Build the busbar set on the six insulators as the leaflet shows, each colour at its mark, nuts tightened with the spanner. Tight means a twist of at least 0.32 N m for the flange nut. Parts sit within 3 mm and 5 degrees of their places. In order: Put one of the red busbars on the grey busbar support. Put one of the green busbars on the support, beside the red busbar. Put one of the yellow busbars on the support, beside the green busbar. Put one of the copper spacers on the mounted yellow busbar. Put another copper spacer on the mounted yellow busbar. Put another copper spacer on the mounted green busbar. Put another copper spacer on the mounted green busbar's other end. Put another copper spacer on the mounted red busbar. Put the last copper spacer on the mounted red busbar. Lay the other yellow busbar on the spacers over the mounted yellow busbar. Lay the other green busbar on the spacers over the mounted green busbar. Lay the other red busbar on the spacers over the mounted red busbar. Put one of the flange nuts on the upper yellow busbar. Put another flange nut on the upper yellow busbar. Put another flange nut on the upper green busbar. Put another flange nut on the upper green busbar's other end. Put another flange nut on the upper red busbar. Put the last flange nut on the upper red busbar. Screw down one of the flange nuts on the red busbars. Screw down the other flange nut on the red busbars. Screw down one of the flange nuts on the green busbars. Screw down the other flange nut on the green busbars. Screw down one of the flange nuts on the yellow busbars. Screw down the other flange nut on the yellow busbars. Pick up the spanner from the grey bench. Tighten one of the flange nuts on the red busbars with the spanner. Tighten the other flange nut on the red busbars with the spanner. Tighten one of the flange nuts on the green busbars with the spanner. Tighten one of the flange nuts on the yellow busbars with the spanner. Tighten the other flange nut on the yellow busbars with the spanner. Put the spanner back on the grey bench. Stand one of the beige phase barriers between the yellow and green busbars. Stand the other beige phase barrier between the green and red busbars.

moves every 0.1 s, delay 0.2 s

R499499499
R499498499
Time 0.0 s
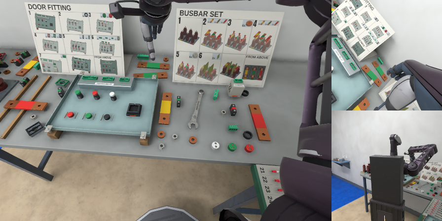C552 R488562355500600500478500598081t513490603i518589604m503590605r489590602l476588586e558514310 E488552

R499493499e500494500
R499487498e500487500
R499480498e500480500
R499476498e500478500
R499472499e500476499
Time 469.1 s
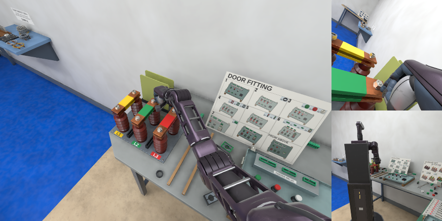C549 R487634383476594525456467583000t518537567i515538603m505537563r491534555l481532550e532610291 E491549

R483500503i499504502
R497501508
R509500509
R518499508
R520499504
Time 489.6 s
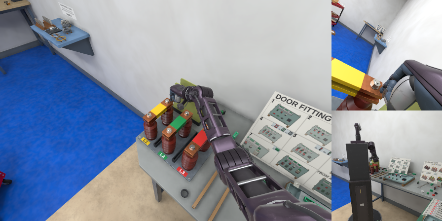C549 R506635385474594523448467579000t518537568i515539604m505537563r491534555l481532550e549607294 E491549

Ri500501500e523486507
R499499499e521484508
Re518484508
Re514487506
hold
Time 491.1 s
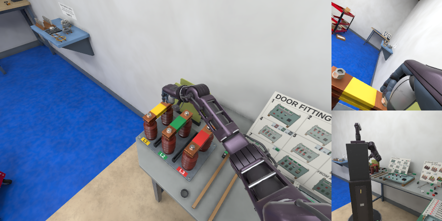C549 R494628373471594518437467570000t518537567i515540604m505537563r491534555l481532550e553609292 E491549

R488512487500495500500
R493515493
R497511497
hold
hold
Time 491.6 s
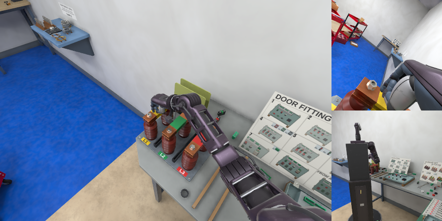C549 R486633364469594515430467563000t518537567i515540604m505537563r491534555l481532550e550612288 E491549

hold
R497501494
R494502489
R488502485
R483501486i499503501
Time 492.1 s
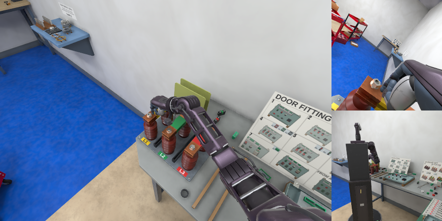C549 R486634363469594515430467563000t518537567i514540604m505537563r491534555l481532550e550613286 E491549

R476501486499499500500e485506494
R473500488i499503501e483504497
R483500500i499505502
R498501510
R512500514
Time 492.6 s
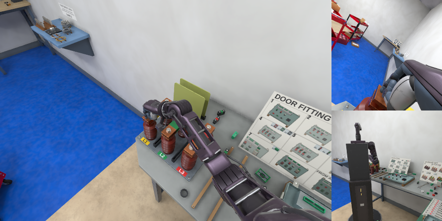C549 R479634359470594515430467563000t518537567i514540604m505537563r491534555l481532550e545615286 E491549

R518499513
R519499509i500502501
R517500503i500497499e507501499
R509500495i501496499e503504494
R500499489i501495499
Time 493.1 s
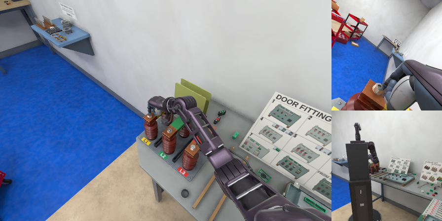C549 R486634364469594515430467563000t518537567i514544606m505537563r491534555l481532550e547613287 E491549

R489499486
R482500486i500498499
R476500486i500499500
R477500492
R487500503i499506502
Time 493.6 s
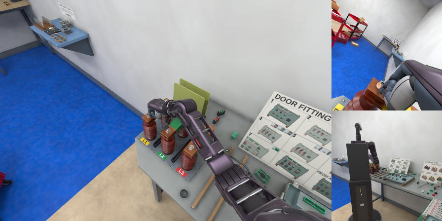C549 R481634359469594515430467563000t518536568i515535603m505537563r491534555l481532550e544616284 E491549

R499500510i500502501
R511500513
R516500512
R518499508
R518499504i500494498
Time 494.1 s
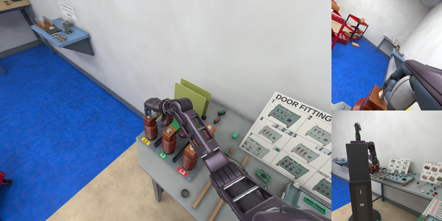C549 R481635363469594515430467563000t518537567i514546606m505537563r491534555l481532550e544614287 E491549

R511500495i500492498
R500500488
R489499486i500499500
R482500486
R479500489i500502501
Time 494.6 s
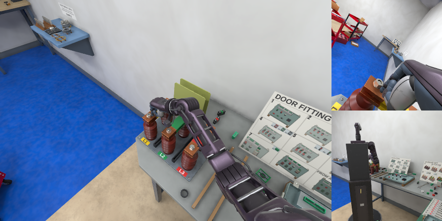C549 R485634362470594515430467563000t518537567i515537603m505537563r491534555l481532550e546615285 E491549

R481500495i499504502
R489500503
R499500509i500502501
R510499513i500501501
R516500512i500502501
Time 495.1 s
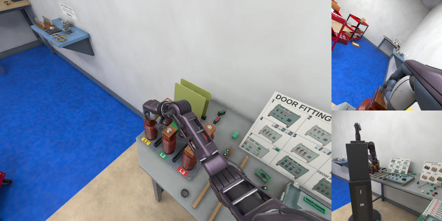C549 R479635360469594515430467563000t518537567i515539604m505537563r491534555l481532550e543616285 E491549

R519500509
R519500505i500496499
R512500496i500495499
R502500489i500495498e507504494
R489499485e501505493
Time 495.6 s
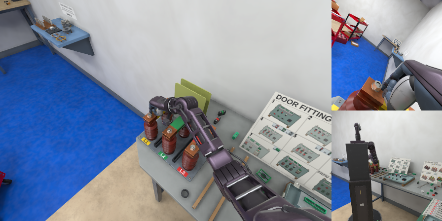C549 R486635364469594515430467563000t518537567i514542605m505537563r491534555l481532550e546614286 E491549

R482500486
R478500488i500501501
R479500494
R488500503
R498500509i499503501
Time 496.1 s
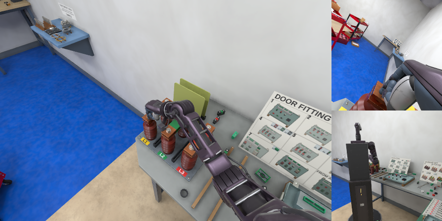C549 R479635359469594515430467563000t518537568i515538604m505537563r491534555l481532550e544616284 E491549

R510499512
R516500512i500499500
R519500509i500499500
R518499504i501494498
R511500495i501495499
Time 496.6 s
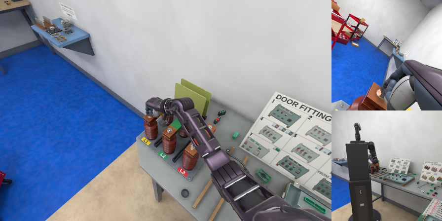C549 R484635364469594515430467563000t518537567i514545606m505537563r491534555l481532550e546614287 E491549

R500499489i501497499
R489499486i500501500
R482500486
R478500488i499504501
R479500494i499506502
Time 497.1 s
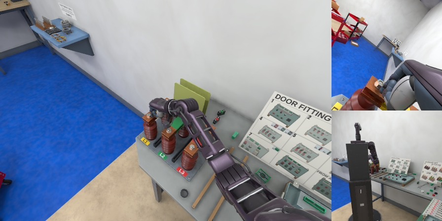C549 R482635359469594515430467563000t518536568i515535603m505537563r491534555l481532550e545616284 E491549

R488500503i499507503
R499500509i499504501
R510499512i500501500
R516499512
R518500509
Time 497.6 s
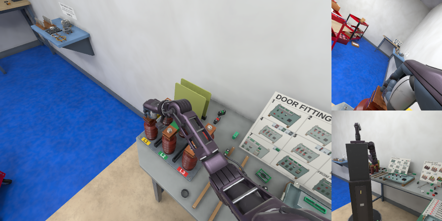C549 R480635362469594515430467563000t518537567i514543605m505537563r491534555l481532550e543615285 E491549

R518500505i501494498
R512500500i501493498
Ri500497499
hold
hold
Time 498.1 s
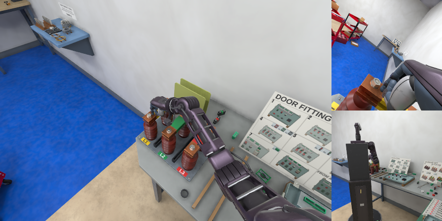C549 R486635364469594515430467563000t518537567i515540604m505537563r491534555l481532550e546614287 E491549

hold
hold
R498498494
R496497489
R489498485e501505493
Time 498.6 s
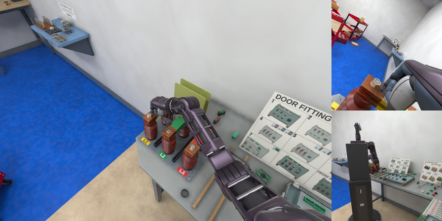C549 R486635364469594515430467563000t518537567i514540604m505537563r491534555l481532550e546614286 E491549

R483499485i499503501
R477499487
R478500493i499505502
R488501503
R500501510
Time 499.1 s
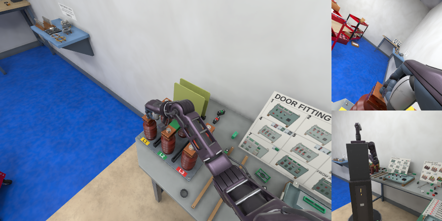C549 R479634359469594515430467563000t518537567i514540604m505537563r491534555l481532550e544616284 E491549

R510499513
R515499512i500502501
R518499508i500502501
R518500504i500497499
R511501495
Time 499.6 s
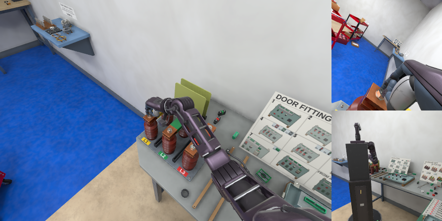C549 R483634364469594515430467563000t518537567i514548607m505537563r491534555l481532550e546614287 E491549

R500499489i501494498
R489499486
R483500486i501496499
R478501488
R480500495
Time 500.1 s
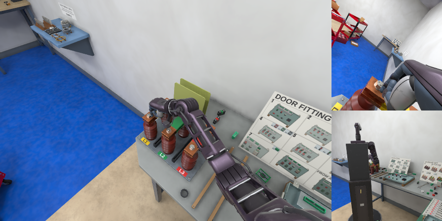C549 R483634360469594515430467563000t518537567i515536603m505537563r491534555l481532550e545616284 E491549

R490500503i499504501
R500500509i499502501
R510500512
R515500512
R519499510
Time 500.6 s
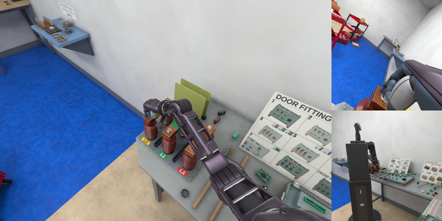C549 R480634361469594514430467563000t518537567i515540605m505537563r491534555l481532550e543615286 E491549

R520500506i500497499
R513500497
R502500489i501496499
R489499485i500497499
R482500485i500499500e496504494
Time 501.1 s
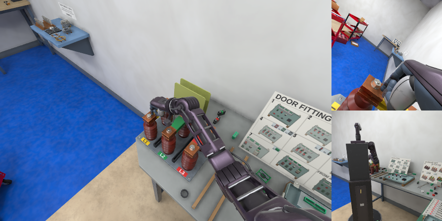C549 R485634362469594515430467563000t518537567i514541605m505537563r491534555l481532550e546615285 E491549

R477500488i500499500
R479500494
R488500503i499504502
R499500509i500502501
R509500512
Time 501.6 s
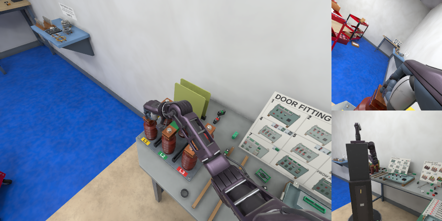C549 R479635360469594515430467563000t518537567i515539604m505537563r491534555l481532550e544616284 E491549

R515500512
R519499509
R520499505i500496499
R512500496i500492498
R501500489i500493498
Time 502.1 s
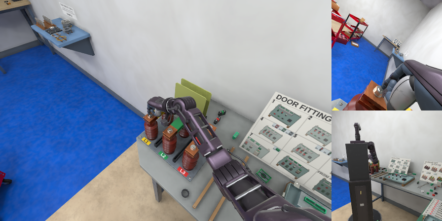C549 R485635364469594515430467563000t518537567i514545606m505537563r491534555l481532550e547614287 E491549

R489499486i500498499
R482500486
R478500488
R480499494i499506502
R489500503i499507502
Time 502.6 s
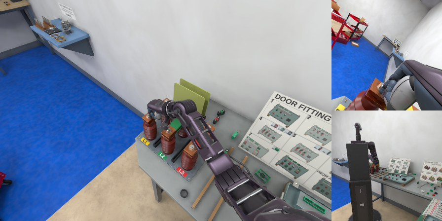C549 R481635359469594515430467563000t518536568i515536603m505537563r491534555l481532550e544616284 E491549

R499500509i499504501
R510499512i500501501
R516499512
R520499510
R519500505
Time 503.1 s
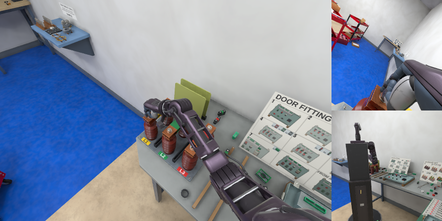C549 R481635363469594514430467563000t518537567i514546606m505537563r491534555l481532550e545615287 E491549

R511501496i500492498
R501500489
R489499486i500499500
R482500486e496505494
R479500489i500502501
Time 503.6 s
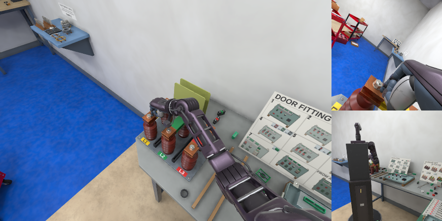C549 R485635361469594515430467563000t518537567i515537603m505537563r491534555l481532550e546615285 E491549

R482500496i499504502
R490500503i499505502
R499500509i500502501
R509499512
R516499512
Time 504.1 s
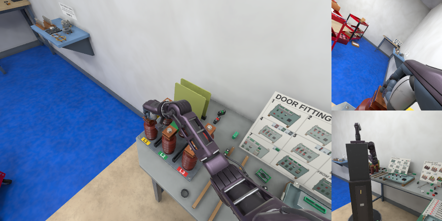C549 R479635361469594515430467563000t518537567i515541605m505537563r491534555l481532550e544615285 E491549

R518499509i500498499
R519499506i500493498
R513500500i500492498
hold
Ri500499500
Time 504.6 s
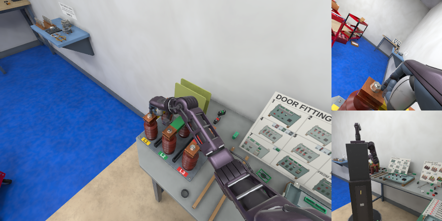C549 R486635364469594515430467563000t518537567i514541605m505537563r491534555l481532550e547614287 E491549

hold
Ri500501500
hold
hold
R499495499i500501501e501495501
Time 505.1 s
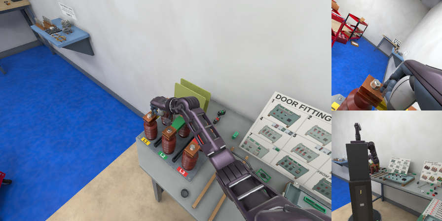C549 R486635364469594515430467563000t518537567i515538604m505537563r491534555l481532550e547614287 E491549

R499488499e501488501
R499480500e501481501
R499474499i500501500e500478501
R499472499e500477501
R499475499e500478500
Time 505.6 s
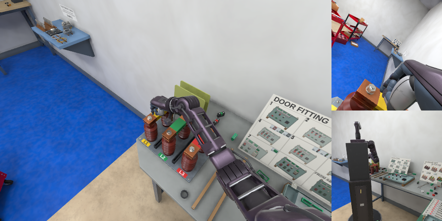C549 R486633364469594515430467563000t518537567i515539604m505537563r491534555l481532550e548613287 E491549

R499478499i500499500e500478500
R499479499e500478500
R499478499i500499500e501478500
R499479499i500501500e500479500
R499479499e500479499
